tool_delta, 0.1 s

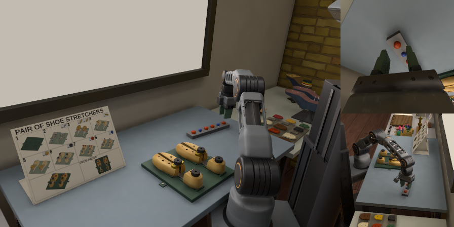R 307 527 1253, 0 100 0, 27 0 -96, 41. Base. Camera 600, 2 40 92, 100 -5 0

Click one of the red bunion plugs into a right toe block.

R500500506500500500500 B500500500
